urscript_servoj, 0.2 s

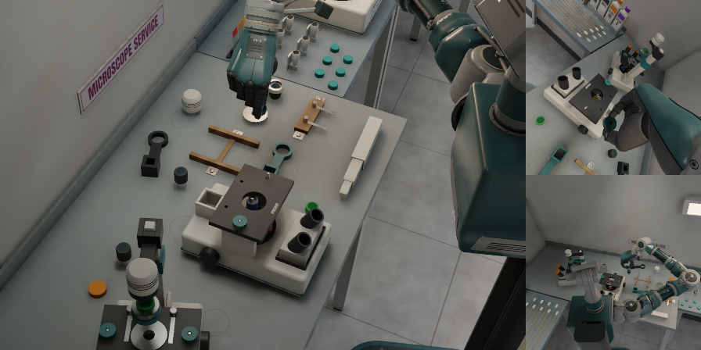R joints 98 67 -83 111 121 -73 -37, 443 -162 257, -1 0 -100, 14 99 0, 9, tips 15 30 124, 16 63 125, 7 45 63, -10 43 56, -22 42 51. Torso joints 639. Base. Camera 385 862 1186, 3 -68 -73, -99 -9 5
servoj([1.7066, 1.1697, -1.4434, 1.9397, 2.1035, -1.2764, -0.6531])
rq_move(231)
set_thumb([0.015, 0.030, 0.124])
set_index([0.016, 0.063, 0.125])
set_middle([0.007, 0.045, 0.063])
set_ring([-0.010, 0.043, 0.056])
set_little([-0.022, 0.042, 0.051])
set_torso([0.639])
set_base([0.000, 0.000, 0.0000])

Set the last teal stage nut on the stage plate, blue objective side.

servoj([1.6507, 1.0935, -1.4867, 1.9781, 2.1371, -1.2387, -0.8116])
rq_move(255)
set_thumb([0.018, 0.046, 0.119])
set_index([0.018, 0.047, 0.120])
set_middle([0.007, 0.046, 0.063])
set_base([0.000, 0.000, -0.0001])
